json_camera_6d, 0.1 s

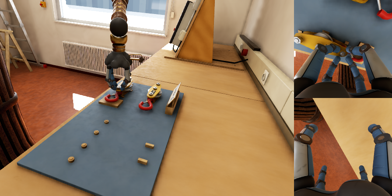R -435 115 56, -7 88 46, 2 46 -89, 195, tips 0 -110 179, 109 0 179, 0 109 179, -109 0 179. L -146 -64 923, -8 88 46, 74 36 -57, 34, tips 0 27 179, 27 1 179, 0 -26 179, -26 0 179. Base. Camera 1416, 8 -88 -47
{"right": {"position": [-0.435, 0.115, 0.056], "rotation": [0.997, 0.056, 0.056, 0.024, 0.463, -0.886], "gripper": 0.195, "thumb": [0.000, -0.110, 0.179], "index": [0.109, 0.000, 0.179], "middle": [0.000, 0.109, 0.179], "ring": [-0.109, 0.000, 0.179]}, "left": {"position": [-0.146, -0.064, 0.923], "rotation": [0.672, -0.298, 0.678, 0.737, 0.363, -0.570], "gripper": 0.034, "thumb": [0.000, 0.027, 0.179], "index": [0.027, 0.001, 0.179], "middle": [0.000, -0.026, 0.179], "ring": [-0.026, 0.000, 0.179]}, "base": [0.000, 0.000, 0.000]}

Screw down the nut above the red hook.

{"right": {"position": [-0.435, 0.115, 0.056], "rotation": [0.997, 0.056, 0.056, 0.024, 0.462, -0.886], "gripper": 0.195, "thumb": [0.000, -0.110, 0.179], "index": [0.109, 0.000, 0.179], "middle": [0.000, 0.109, 0.179], "ring": [-0.109, 0.000, 0.179]}, "left": {"position": [-0.147, -0.062, 0.923], "rotation": [0.672, -0.296, 0.679, 0.737, 0.364, -0.570], "gripper": 0.034, "thumb": [0.000, 0.025, 0.179], "index": [0.025, 0.000, 0.179], "middle": [-0.001, -0.026, 0.179], "ring": [-0.026, 0.000, 0.179]}, "base": [0.000, 0.000, 0.000]}
